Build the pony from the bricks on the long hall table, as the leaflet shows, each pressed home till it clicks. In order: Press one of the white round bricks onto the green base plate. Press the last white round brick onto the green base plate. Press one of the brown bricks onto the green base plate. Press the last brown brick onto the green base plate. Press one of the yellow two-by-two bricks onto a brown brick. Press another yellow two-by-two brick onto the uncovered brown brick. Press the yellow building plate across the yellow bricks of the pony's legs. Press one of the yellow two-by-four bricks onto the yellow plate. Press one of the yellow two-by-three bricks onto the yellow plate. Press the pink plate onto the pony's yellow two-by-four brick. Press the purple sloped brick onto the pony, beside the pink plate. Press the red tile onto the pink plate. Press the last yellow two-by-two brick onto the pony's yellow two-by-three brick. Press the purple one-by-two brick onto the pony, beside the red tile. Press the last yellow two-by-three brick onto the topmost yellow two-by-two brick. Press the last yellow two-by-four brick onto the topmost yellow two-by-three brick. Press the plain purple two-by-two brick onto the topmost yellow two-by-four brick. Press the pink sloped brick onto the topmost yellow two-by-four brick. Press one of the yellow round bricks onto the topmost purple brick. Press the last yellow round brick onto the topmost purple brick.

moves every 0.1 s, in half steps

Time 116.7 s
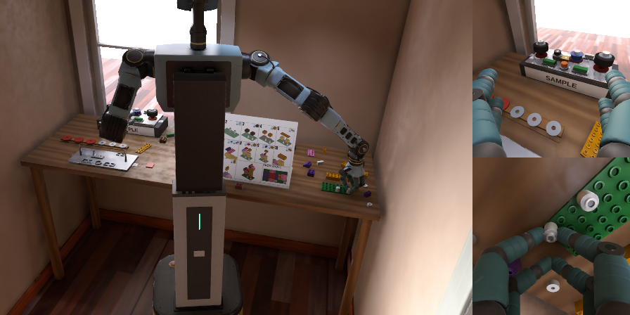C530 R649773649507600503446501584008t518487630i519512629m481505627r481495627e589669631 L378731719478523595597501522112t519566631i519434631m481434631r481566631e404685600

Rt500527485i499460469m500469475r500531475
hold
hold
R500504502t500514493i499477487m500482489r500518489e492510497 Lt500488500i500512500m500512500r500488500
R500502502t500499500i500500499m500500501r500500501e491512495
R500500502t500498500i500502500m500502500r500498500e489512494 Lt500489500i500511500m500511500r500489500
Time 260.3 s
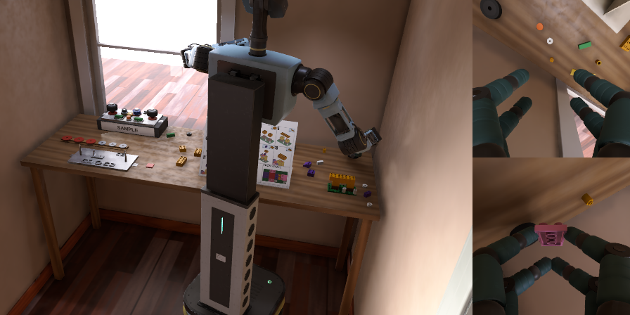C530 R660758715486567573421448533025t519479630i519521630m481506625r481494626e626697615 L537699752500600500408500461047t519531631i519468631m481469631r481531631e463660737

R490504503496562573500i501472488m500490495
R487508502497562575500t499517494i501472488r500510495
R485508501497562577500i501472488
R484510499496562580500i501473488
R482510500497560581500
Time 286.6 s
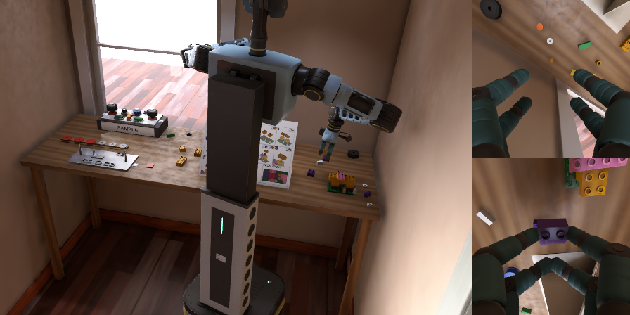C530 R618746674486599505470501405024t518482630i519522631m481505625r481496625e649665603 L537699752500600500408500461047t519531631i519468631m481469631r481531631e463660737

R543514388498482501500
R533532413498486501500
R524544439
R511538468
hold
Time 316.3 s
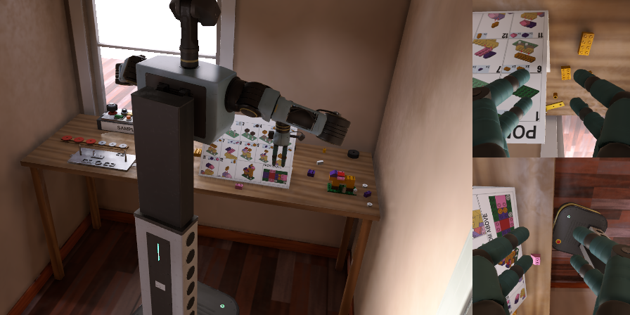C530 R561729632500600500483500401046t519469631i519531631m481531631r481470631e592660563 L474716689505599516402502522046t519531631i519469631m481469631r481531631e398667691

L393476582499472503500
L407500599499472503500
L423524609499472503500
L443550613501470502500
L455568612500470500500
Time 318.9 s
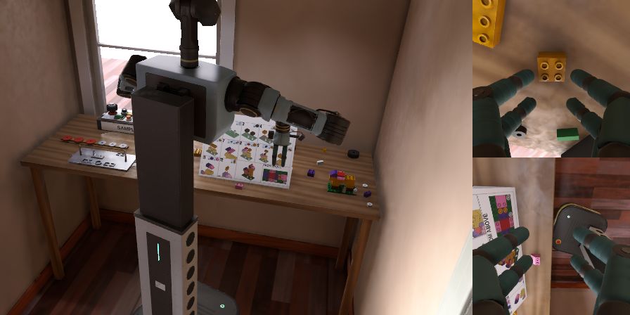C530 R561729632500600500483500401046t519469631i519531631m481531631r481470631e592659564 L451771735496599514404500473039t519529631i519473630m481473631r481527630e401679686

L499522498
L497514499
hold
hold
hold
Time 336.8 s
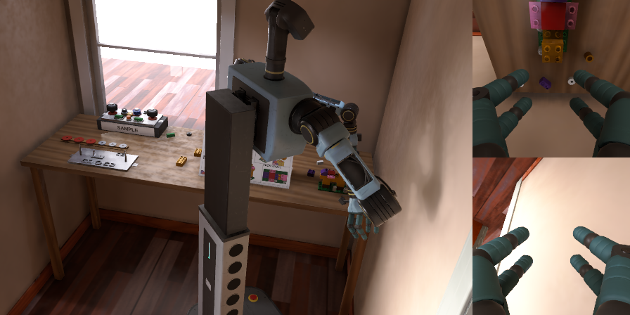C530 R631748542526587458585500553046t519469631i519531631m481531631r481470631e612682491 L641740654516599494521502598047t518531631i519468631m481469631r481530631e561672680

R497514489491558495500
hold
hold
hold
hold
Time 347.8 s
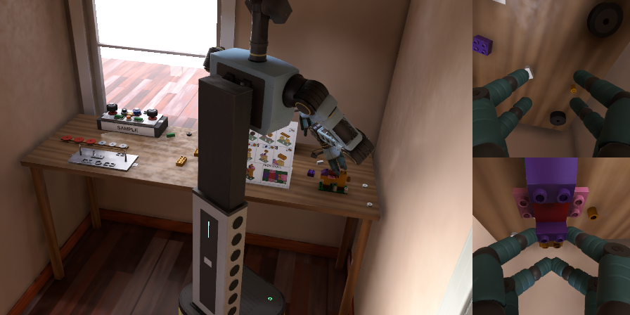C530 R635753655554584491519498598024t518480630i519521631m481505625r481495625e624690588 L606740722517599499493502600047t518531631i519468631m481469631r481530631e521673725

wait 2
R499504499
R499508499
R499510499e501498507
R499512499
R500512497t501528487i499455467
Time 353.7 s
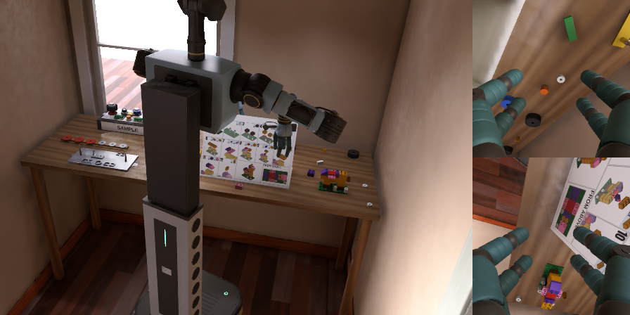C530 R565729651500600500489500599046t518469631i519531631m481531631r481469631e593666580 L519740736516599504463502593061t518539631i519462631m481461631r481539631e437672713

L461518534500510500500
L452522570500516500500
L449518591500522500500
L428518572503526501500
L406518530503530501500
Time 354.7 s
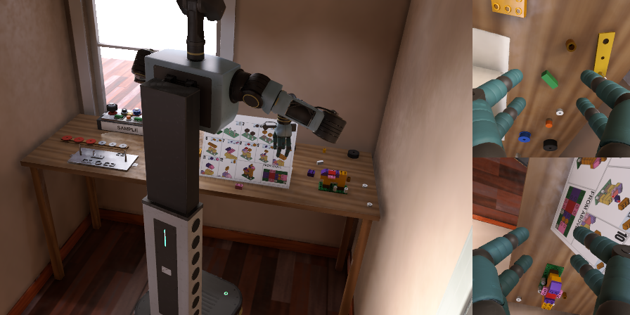C530 R565729651500600500489500599046t518469631i519531631m481531631r481469631e593666580 L489749738516599501497500600061t518539631i519462631m481461631r481539631e412673712

L416552405500530500500
L431562422498524501500
L448562443498518501500
L469546468
L485526483
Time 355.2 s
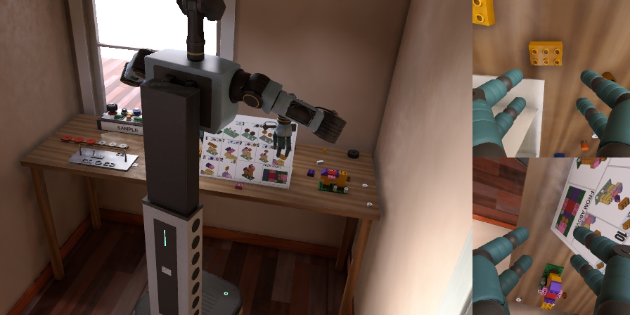C530 R565729651500600500489500599046t518469631i519531631m481531631r481469631e593666580 L476760724515599498512500599061t518539631i519462631m481461631r481539631e401673708

hold
hold
hold
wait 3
L502500499
hold
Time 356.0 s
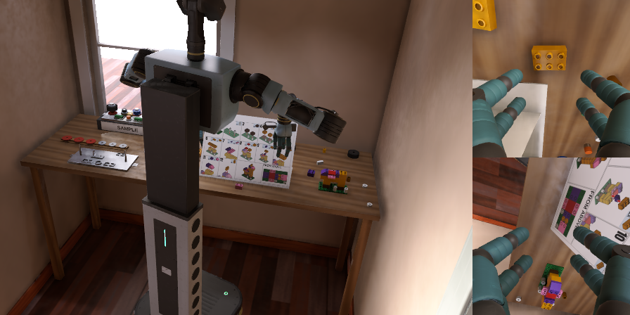C530 R565729651500600500489500599046t518469631i519531631m481531631r481469631e593666580 L476762723515599498513500599061t518539631i519462631m481461631r481539631e400674707

hold
L499498498
hold
hold
L500518496500498500500t500497500i500504500m500504500r500496500
L501536493t500493499i500511499m500511499r500489499
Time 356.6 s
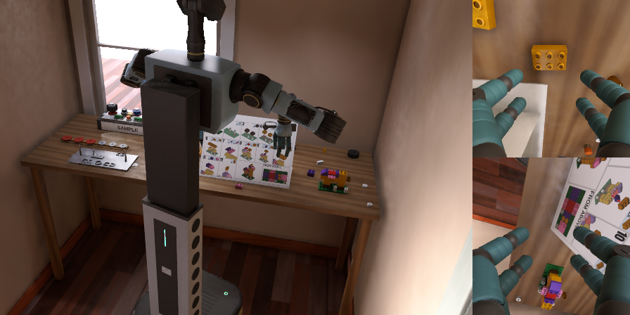C530 R565729651500600500489500599046t518469631i519531631m481531631r481469631e593666580 L476763723515599498513500599059t518538631i519463631m481463631r481537631e401674707

L501550493t500497500i500505500m500505500r500495500
L500550496500498500500t500501500i500498500m500498500r500502500
L501544497i500495501
L501534497
L499522498
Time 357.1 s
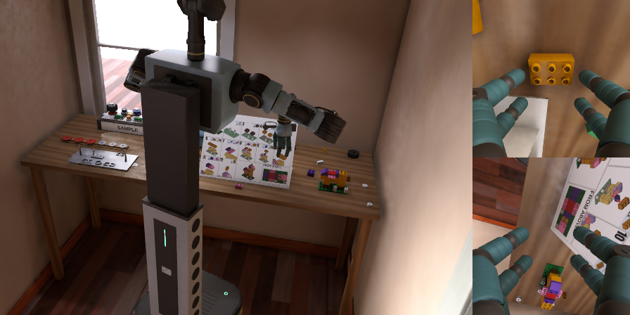C530 R565729651500600500489500599046t518469631i519531631m481531631r481469631e593666580 L476772722515599498512501599057t518537631i519464631m481464631r481536631e404678706

L499514498i500499500
hold
hold
hold
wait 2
Lt500488500i500512500m500512500r500488500
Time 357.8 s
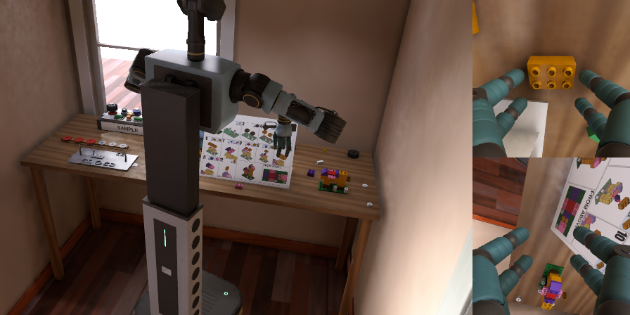C530 R565729651500600500489500599046t518469631i519531631m481531631r481469631e593666580 L476774722515599498512500599057t518537631i519463631m481463631r481537631e405679706

Lt500491500i500513499m500513499r500487499
L500500500t500497500i500504500m500504500r500496500
Lt500501500m500504500r500496500
Lt500487497i500519495m500516496r500483496
Lt500474492i500538485m500535486r500465485
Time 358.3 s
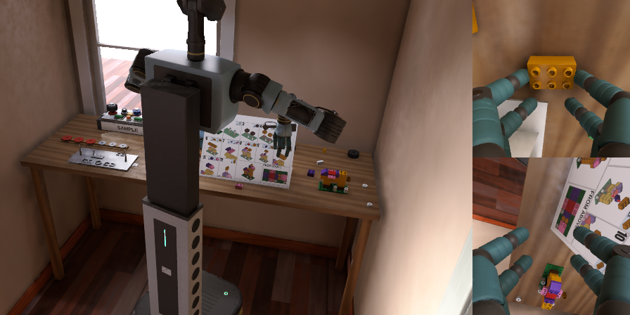C530 R565729651500600500489500599046t518469631i519531631m481531631r481469631e593666580 L477774722515599498512500599042t518529631i519471631m481480629r481519629e405679706

Lt500465485i500549472m500543474r500456473
Lt501470488i500545477m500527484r500473484
Lt501476492i500538484m500511495r500490495
Lt500482495i500531489m500504499r500496499
Lt500485497i500526492m500500501r500500501
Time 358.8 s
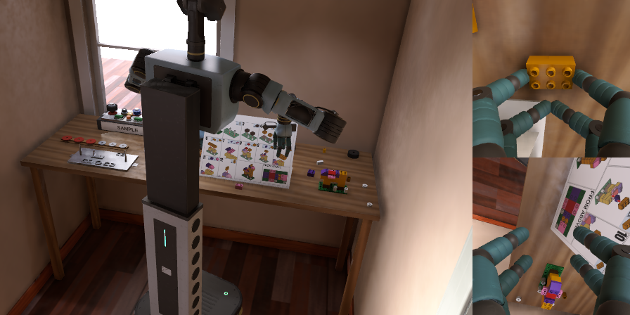C530 R565729651500600500489500599046t518469631i519531631m481531631r481469631e593666580 L477774722515599498512500599041t519528630i519471631m481494625r481506624e405679706

Lt500488498i500522494m500497502r500503502
Lt500489498i500519495m500495502r500505502
Lt500490498i500517496m500493502r500507502
Lt500491498i500515496m500493502r500507502
hold
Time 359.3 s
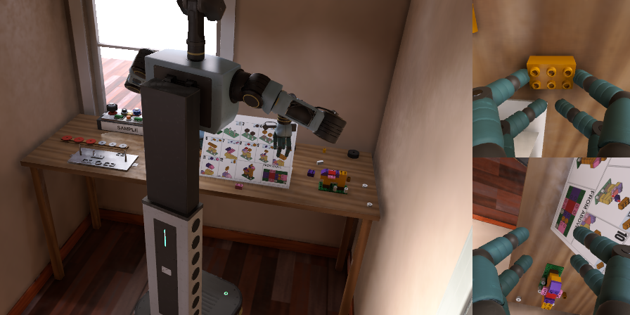C530 R565729651500600500489500599046t518469631i519531631m481531631r481469631e593666580 L477774722515599498512500599042t519529630i519471631m481486627r481513627e405679706

L499496498t500488498i500519495m500501500r500499500
L499480498t500486497i500523494m500506498r500494498
L499460498500498500500t500485496i500525492m500509497r500492497
L501434502500492500500i501524493m500506498
L505412506500482500500t500487497i501522494m500501500r500499500
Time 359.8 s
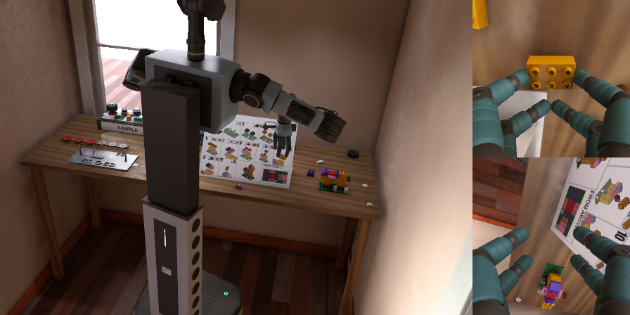C530 R565729651500600500489500599046t518469631i519531631m481531631r481469631e593666580 L477769722515599498511500599042t519529630i519471631m481492626r481508625e403677706

L513392518500474500500t500489498i501519495m500496501r500504502
L524382531500466500500t500490498i501517496m500494502r500506502
L533382546500460500500t500491498i501516496m500494502r500506502
L543388557500456500500i501515496
L551394569500454500500t500490498i501518495m500499500r500501500
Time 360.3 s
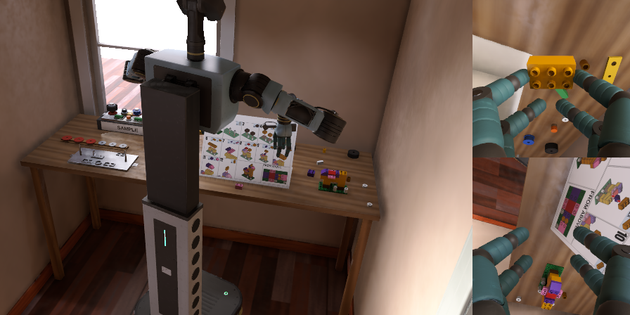C530 R565729651500600500489500599046t518469631i519531631m481531631r481469631e593666580 L482746729515599502487500599042t519529631i519471631m481487628r481513627e402671710

L556400575500452500500t500488498i501520495m500503499r500497499e555476531
L559402576500450500500t500487497i501522494m500505498r500495498
L556400566500450500500t500486497i501522493m500505498r500495498
L544396532500450500500t500487497i501521494m500502499r500497499
L528394489500452500500i501520494r500500501
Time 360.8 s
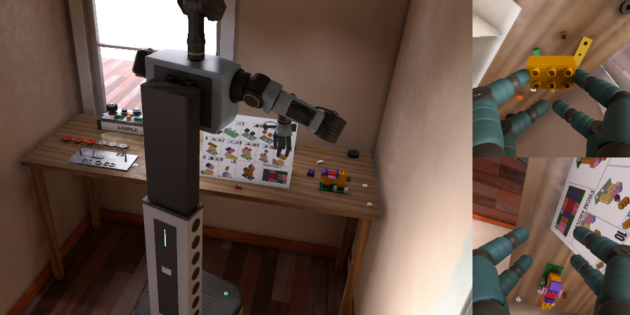C530 R565729651500600500489500599046t518469631i519531631m481531631r481469631e593666580 L493726743513599506454500589042t519529631i519471631m481491626r481509626e413666715

L503402445502452499500t500488498i501519495m500498501r500502501
L482414413502454499500t500489498i501518495m500497501r500503501
L470422397500456500500i501517496r500503501
L468424398498462501500t500490498i501517496m500497501r500503501
L476424418498468501500t500489498i502517496
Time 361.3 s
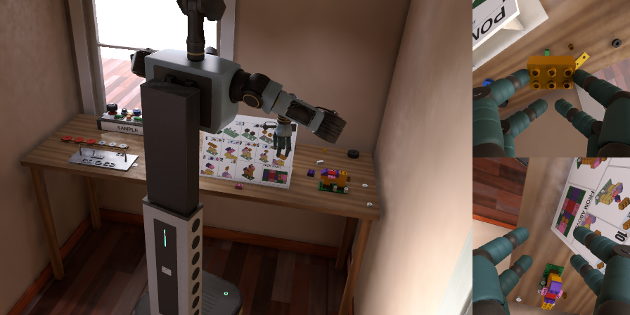C530 R565729651500600500489500599046t518469631i519531631m481531631r481469631e593666580 L491706727511599512426500568042t519529631i519471631m481488627r481512627e410662716

L488430443498476501500i502518496m500500501r500500499
L494450470i502519495m500501499r500499499
L497474484t500488497i502519495
Li502519495m500501499
Li502519495r500499500
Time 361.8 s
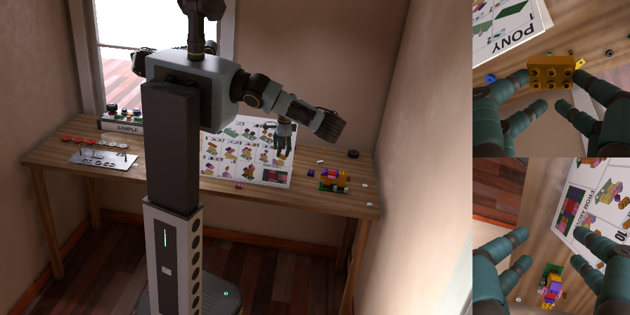C530 R565729651500600500489500599046t518469631i519531631m481531631r481469631e593666580 L490698721509599512421500561042t519529631i519471631m481488626r481512627e410660717

L499498498500500500500t500488497i502521494m500501500r500498500
L499498498i502521494m500502500
Li502521494
Li502520494m500500501 B501498497
Li502519495r500501501 B503491488
Lt500489498i502518495m500498501 B505480475
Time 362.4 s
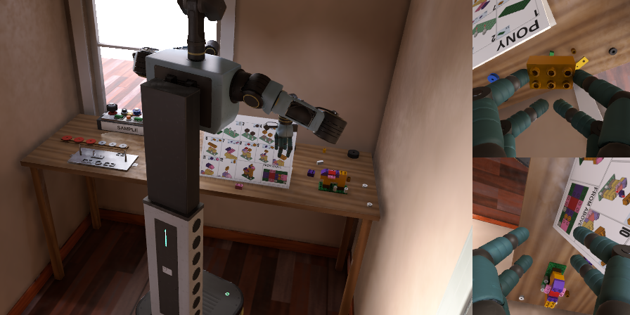C530 R567729648501600500492500600046t518469631i519531631m481531631r481469631e594666578 L494698721510599511422501563042t519529630i519471631m481489627r481511627e413660717

Lt500490498i502518495m500498500r500502500 B508469461
Li502517496m500497500r500502500 B510460449
Lt500491498i502516496r500503500 B512453440
Lt500490498i502518495m500499500r500501500 B513447433
Lt500488497i502520494m500502499r500498499 B514444429
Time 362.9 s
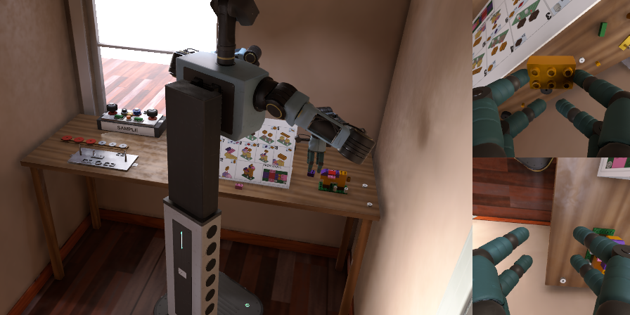C530 R599729618500600500513500599046t518469631i519531631m481531631r481469631e608666547 L543698705512599509438500578042t519529631i519471631m481487627r481513627e458660719

Lt500486497i502523493m500505498r500494498 B513442426
Lt500485497i503524493m500506498r500494498 B513442426
Li503523493 B513444429
Lt500486497i503522494m500501500r500499500 B512449435
Lt500488497i503520494m500497501r500503501 B511455443
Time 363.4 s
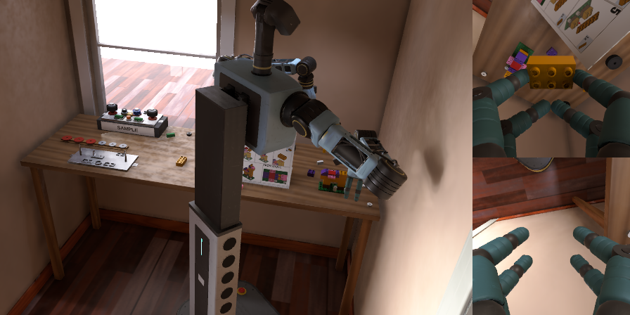C530 R626730573500600501539499592046t518469631i519531631m481531631r481469631e615665501 L595698671513599506461500592042t519529631i519471631m481492626r481508625e518660708

Lt500490498i503517496m500495502r500505502 B510463452
Lt500491498i503516496m500494502r500506502 B508472464
Li503516496 B505482477
Lt500489498i503518495m500499500r500501500 B502492490
Lt500487497i503520494m500503499r500497499
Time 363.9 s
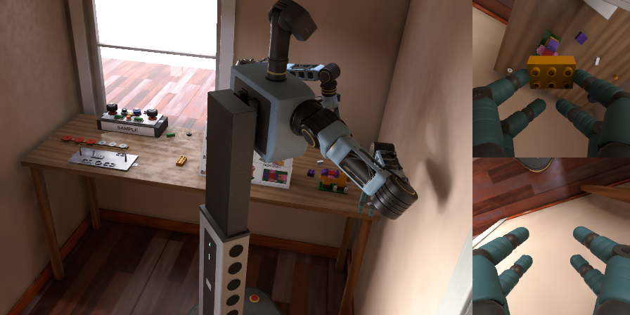C530 R633729555500600501548499588046t518469631i519531631m481531631r481469631e615666481 L611698655514599505470500595042t519529631i519471631m481486627r481513627e542660698

Lt500486497i503523493m500506498r500494498
Li503523493
Li503522494m500503499r500498499
Lt500487497i503520494m500499500r500501500
Lt500489497i503518495m500497501r500504501
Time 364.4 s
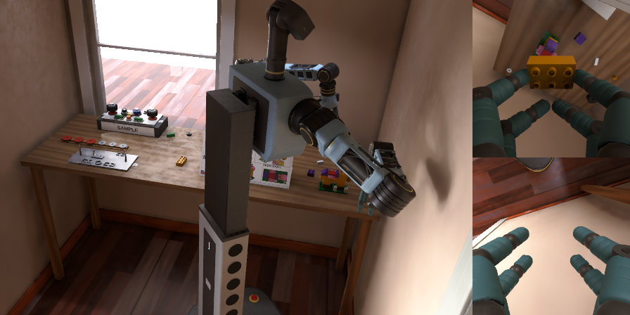C530 R633729556500600500548500588046t518469631i519531631m481531631r481469631e615666481 L611698656514599505470500595042t519529631i519471631m481491626r481509626e542660698

Lt500490498i503517496m500496502r500504502
Li504517496
Lt500488498i504519495m500499500r500500501
L497500501i504519495m500501500r500499500
Li504519494m500501499
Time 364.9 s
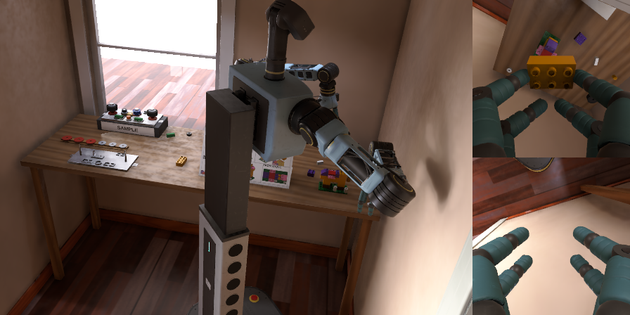C530 R632729556500600500548500588046t518469631i519531631m481531631r481469631e615666481 L611698656514599505470500595042t519529631i519471631m481488627r481511627e542660698

Li504519495
L498500499t500486497i504522494m500503499r500497499
L504512500500494500500t500477493i503534486m500514493r500485492
L515526502500488500500t500472489i503541480m500521488r500479487
L532542504500476500500t500473490i503541481m500517490r500483490
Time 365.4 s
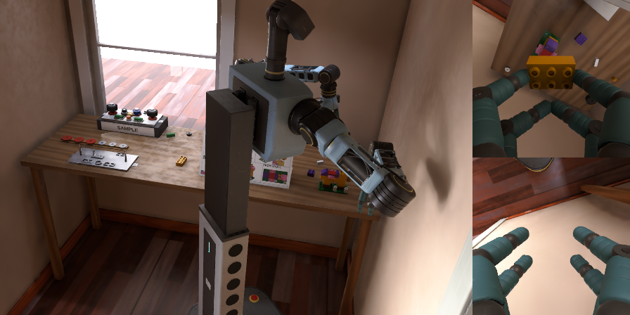C530 R632729556500600500548500588046t518469631i519531631m481531631r481469631e615666481 L612700656514599505467500594041t519528630i519471631m481494624r481505625e543660697

L548554504500466500500t500471490i503542480m500516491r500484491
L567566508500452500500t500472491i503541481m500515492r500485492
L580576509501440498500t500473491i503541482m500514493r500486492
L582586510501430498500t500474492i504540483m500513493r500487493
L574596508501424498500t499475492i504538484m500512494r500488494
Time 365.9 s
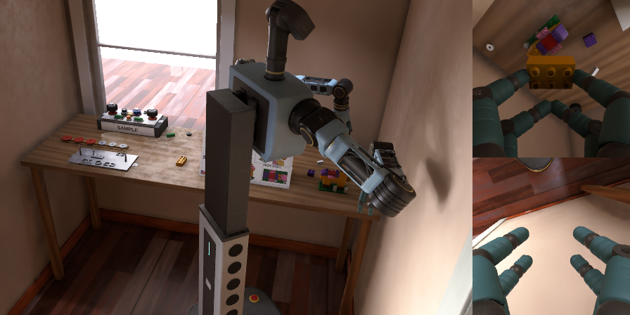C530 R633729556500600500548500588046t518469631i519531631m481531631r481469631e615666481 L625713658511599509438500578041t519528630i519471631m481495625r481505625e553666690

L561606507501422498500t499476492i504537484m500511494r500489494
L545614505502424497500t500477493i504536486m500510495r500490495
L530618503502430497500i504535486m500509495r500491495
L520618502502436497500t500478494i504535487
L512606502501450498500i504534487m500508496
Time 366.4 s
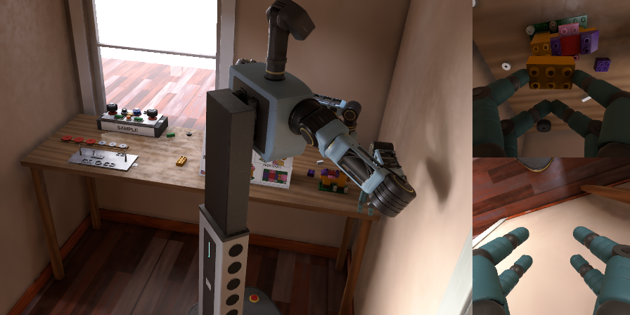C530 R633729556500600500548500588046t518469631i519531631m481531631r481469631e615666481 L636739659504599514406499533041t518528631i519471631m481494625r481506625e561676679

L506590501501466498500i504534487r500492496
L500560500501480498500i504534488
Lt501479494i504533488m500507496
Li504533488r500493496
Li504532489m500506497
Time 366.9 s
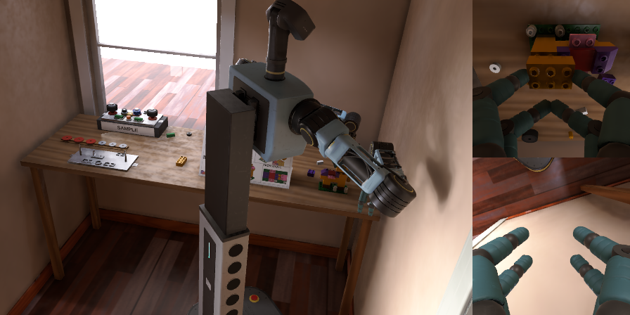C530 R633729556500600500548500588046t518469631i519531631m481531631r481469631e615666481 L636748659503599515402500522041t519528631i519471631m481494625r481506625e563680674

Li504532489r500494497
Lt500480494i504532489
Li504532489
Li504532489
Li504532489
Li504532489
Li504532489
Li504532489
Li504532489
Li504532489
L497500501i504532489
L497504501501500498500i504532489
L497508501502500497500i505532489
L497508501i505532489
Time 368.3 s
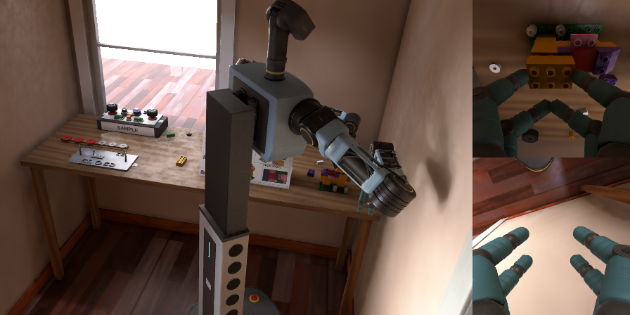C530 R633729556500600500548500588046t518469631i519531631m481531631r481469631e615666481 L636749659504599515402500522041t519528631i519470631m481494625r481506625e562680674

L497508501i505532489
L497506501i505532489
L497508501i505532489
L497512501i505532489
L497516501i505532489
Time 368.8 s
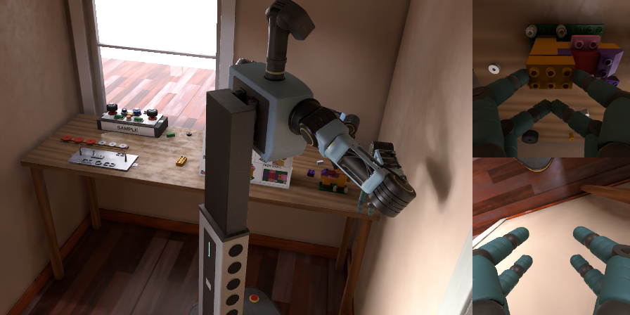C530 R632729555500600500548500588046t518469631i519531631m481531631r481469631e615666481 L636751659505599516402501522041t519528631i519471631m481494625r481506625e562681673

L497522501i505532489
L499524502i505532489
Li505533489
Li505533488m500507497r500493497
Lt500478494i500534488m500508496r500492496
Lt500477493i500535487m500509495r500491495
